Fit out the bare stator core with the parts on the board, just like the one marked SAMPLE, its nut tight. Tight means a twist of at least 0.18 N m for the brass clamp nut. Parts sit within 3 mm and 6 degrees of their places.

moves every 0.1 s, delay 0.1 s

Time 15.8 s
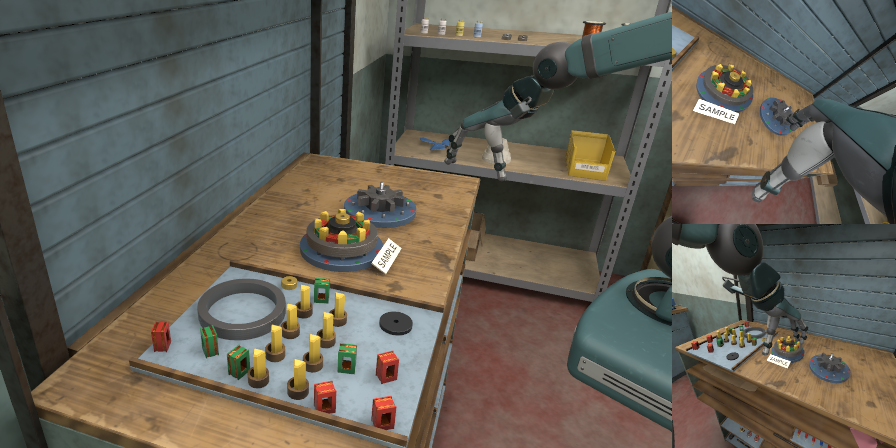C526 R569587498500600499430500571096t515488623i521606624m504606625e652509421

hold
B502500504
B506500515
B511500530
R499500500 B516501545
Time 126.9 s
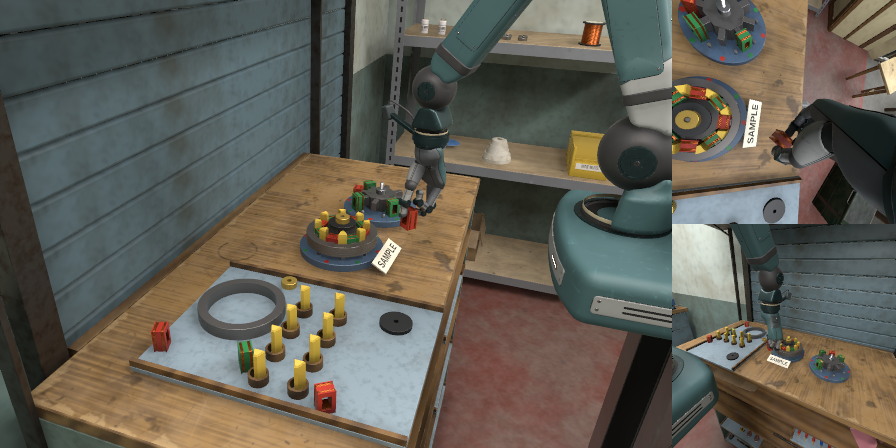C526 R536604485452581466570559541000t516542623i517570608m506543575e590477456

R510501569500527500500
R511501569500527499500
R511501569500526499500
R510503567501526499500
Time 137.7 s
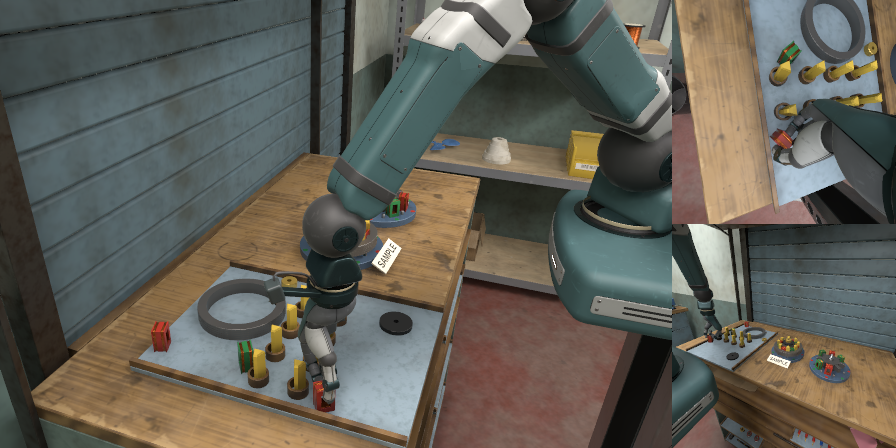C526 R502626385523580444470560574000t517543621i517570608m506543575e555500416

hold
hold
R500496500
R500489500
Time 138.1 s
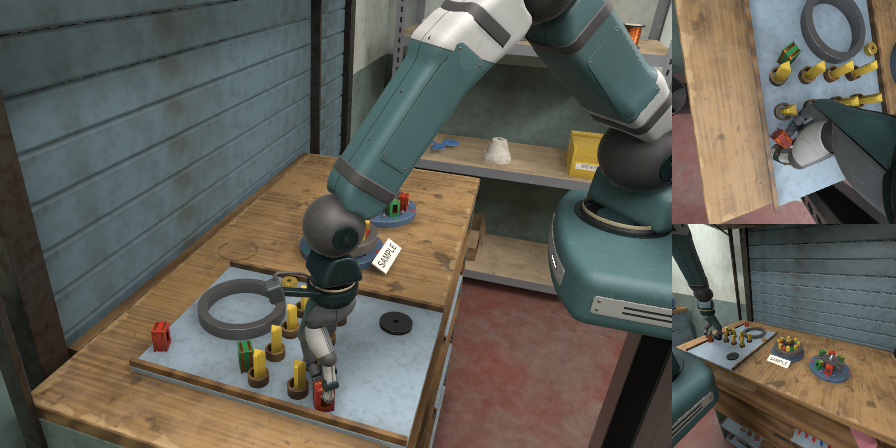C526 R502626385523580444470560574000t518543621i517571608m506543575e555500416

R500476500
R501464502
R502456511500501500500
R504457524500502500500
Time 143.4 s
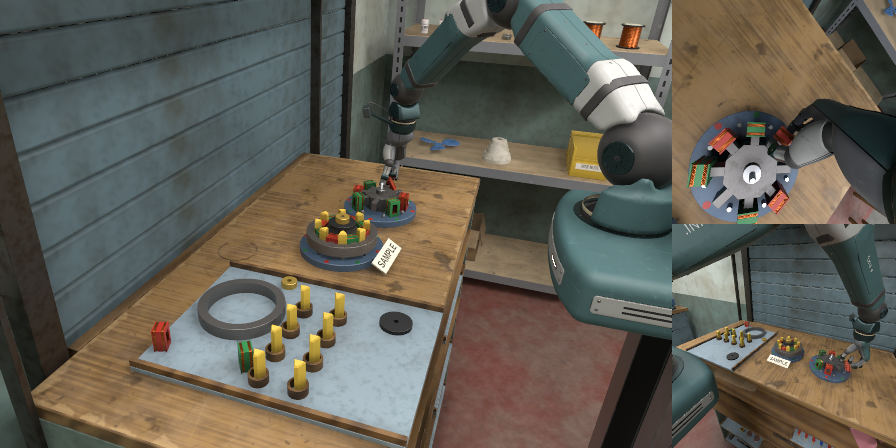C526 R533623559487582445513556582001t528540619i517569608m506543575e577511502

Rt495487501
Rt504496502
Rt507502501
Rt506505501
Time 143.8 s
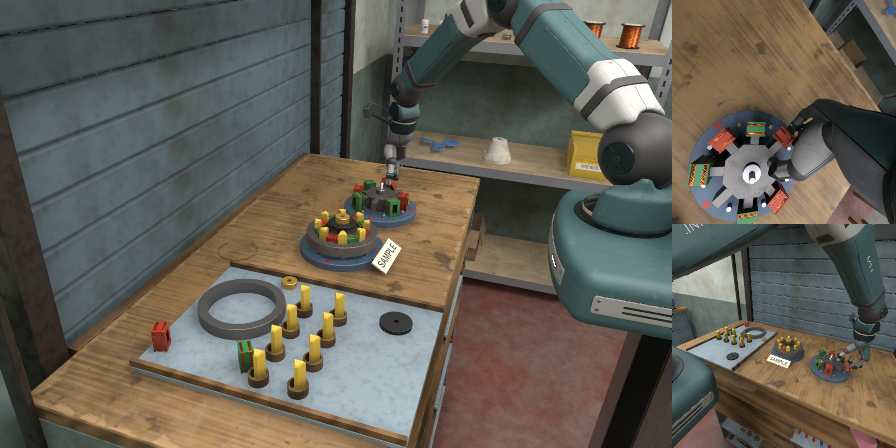C526 R534624559487582445513557581019t516522621i517569608m506543575e577511502

Rt503504500
hold
hold
R501499502
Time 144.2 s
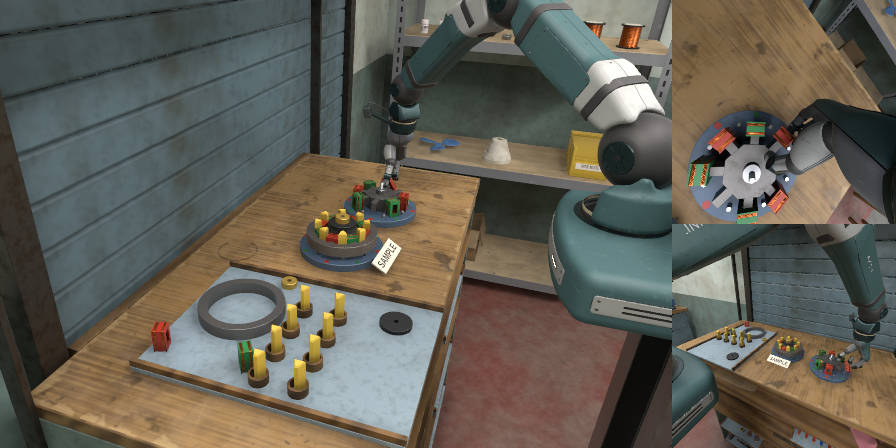C526 R534623559487582445513557581013t522528622i517569608m506543575e577511502

R502499504
R502500505
R501500504
R501500502
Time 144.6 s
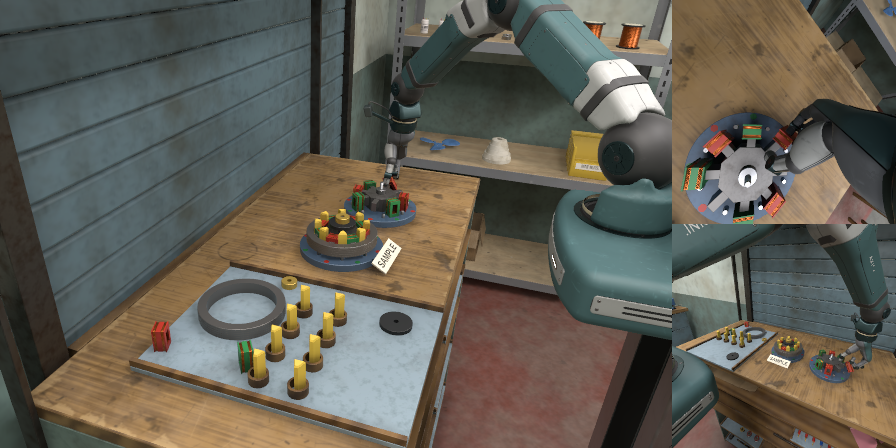C526 R534623561487582445513557581013t522528622i517569608m506543575e577512503

hold
hold
hold
R500500499t497492495
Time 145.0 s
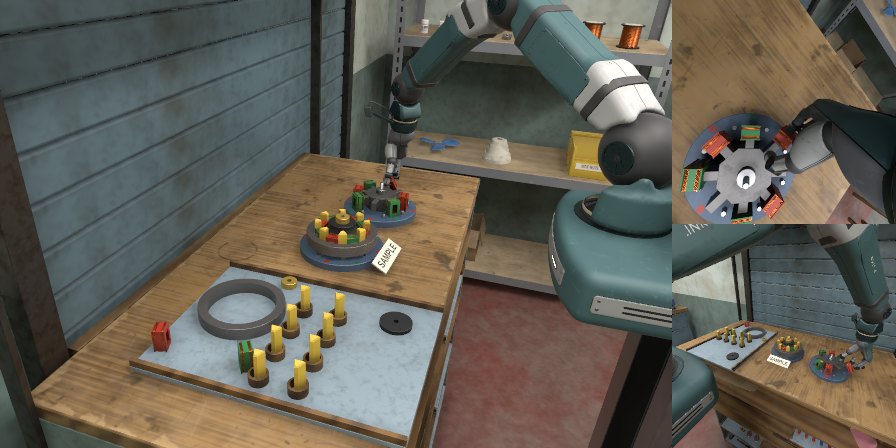C526 R535623561487582445513557582014t522528622i517569608m506543575e577512503

R499500497t494491485
R499501496t494492485
R500502497t496497489
R500503498t499504496
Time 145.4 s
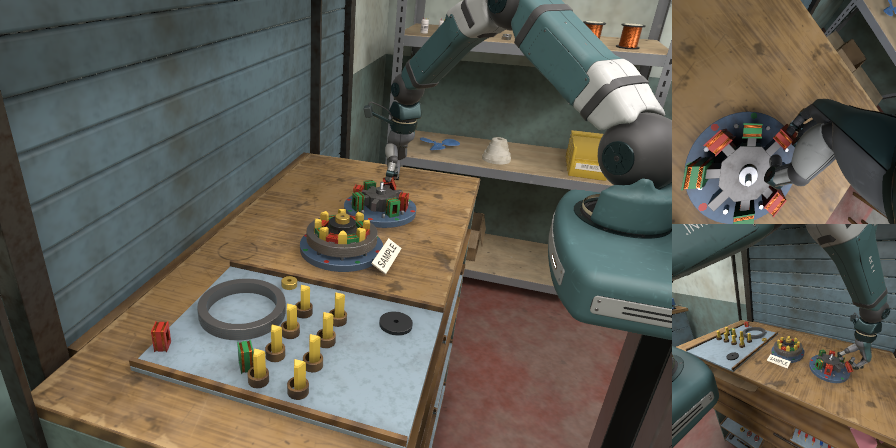C526 R534624560487582445513556582021t517520608i517569608m506543575e577512503

R500505499i500498499m500500499
R499506499t501508498i501494498m500500497
R499506499t501510497i501491497m500500497
Rt501500500i499503501m500500501
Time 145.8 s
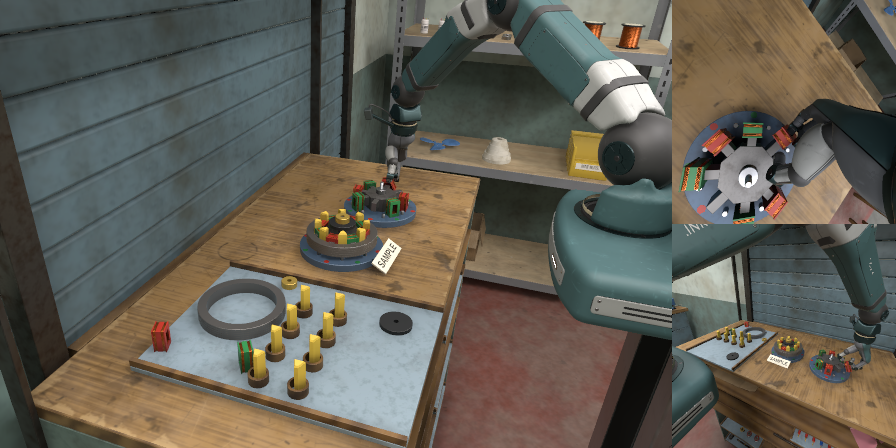C526 R534625560487583445513556582013t517526606i518565606m506543572e577512503

Rt500497501i499506502
Ri499508503
Ri499506502m500501504
hold
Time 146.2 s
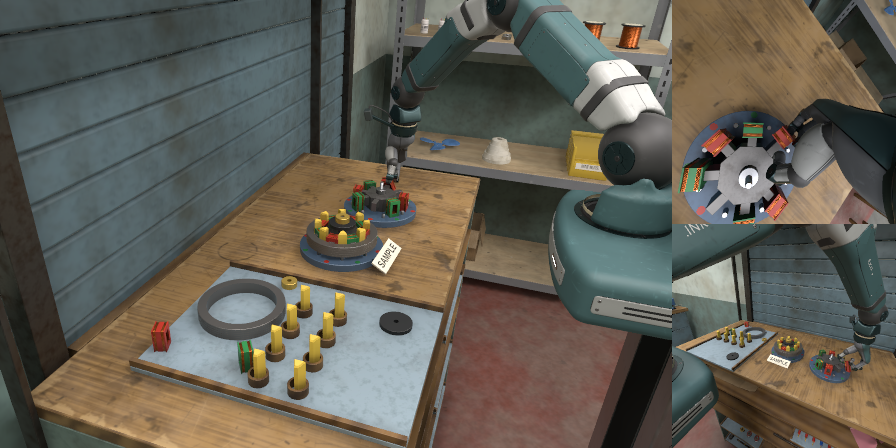C526 R534625560487583445513556582015t517526606i517568607m506543573e577513503

Ri499504502
Ri499502501
Rm499500501
Ri500501501
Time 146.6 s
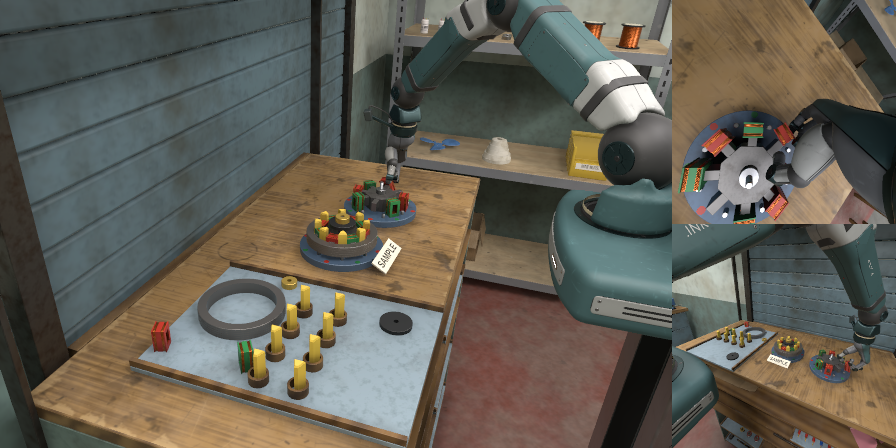C526 R534626560487583445513556582017t517525606i517571608m506544575e577513503

R500501500i500500501
R500501501
R501502502m500500499
R501501503i500499500
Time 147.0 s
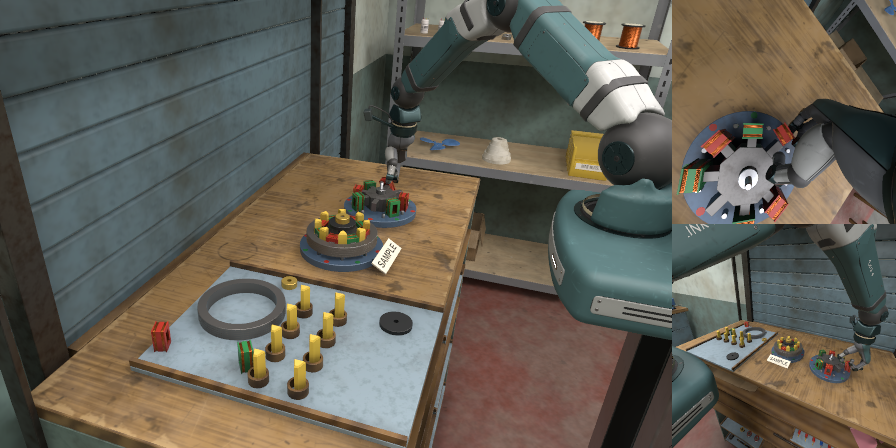C526 R534626560487583445513556582017t517525606i517570609m506544576e577513503

R501501503
R501501503m501500500
R501500503i500500499
hold
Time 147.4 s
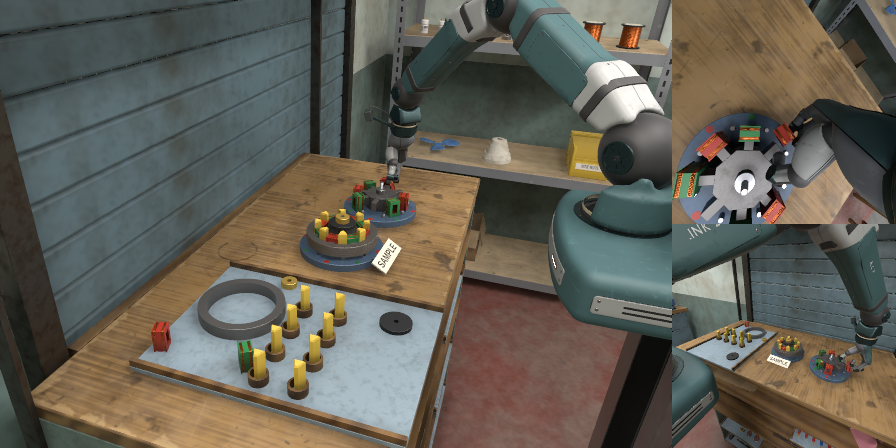C526 R535626561487582445513557582016t517525606i517569609m506544575e577514504

R500500501
Ri500499499
hold
Rm500500499
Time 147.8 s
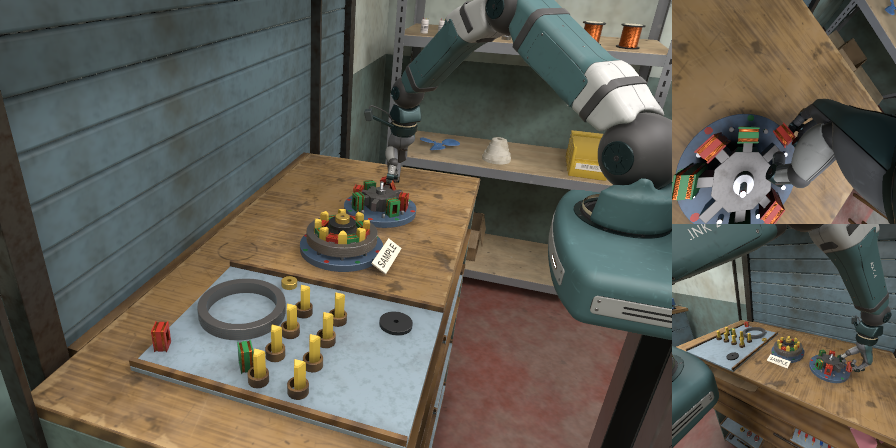C526 R535626562487582445513557582016t517525606i517569608m507544575e577514504

hold
hold
hold
R500498500
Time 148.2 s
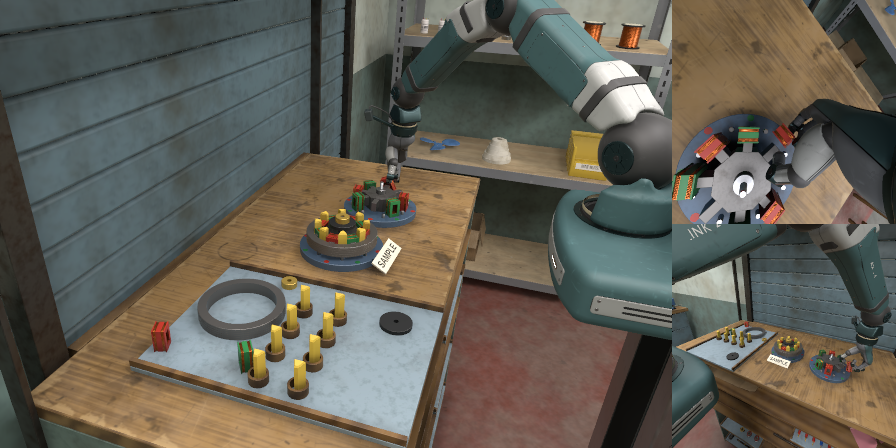C526 R535626562487582445513557582016t517525606i517569607m507544574e577514504

R499497500
R500497500i500499500
R501498500
R502499499
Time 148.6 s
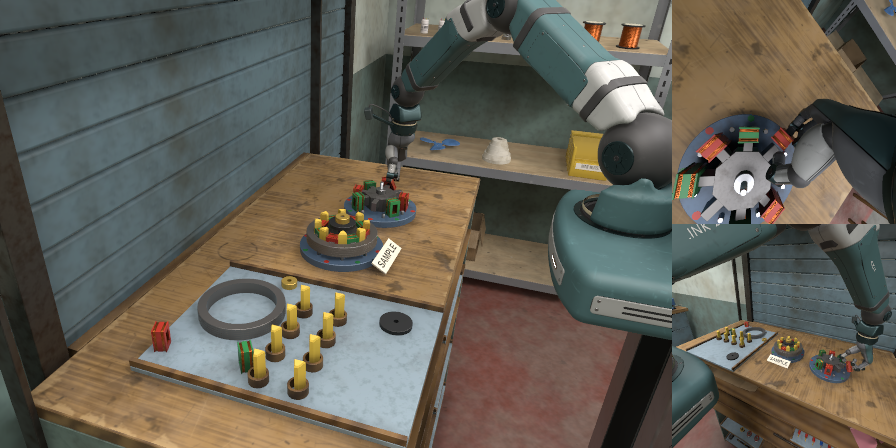C526 R535625562487582445513556582016t517525606i517569607m507544574e577514504

R503499499
R503500499
R503501499i499500501
R503501499i500501500
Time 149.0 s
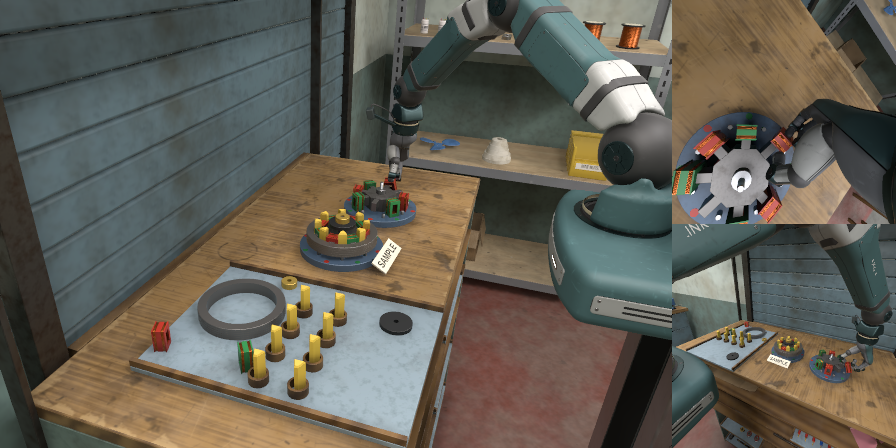C526 R536625561487582445513556582016t517525606i517568607m507544574e578513504

R503501499
hold
hold
Rm500500501
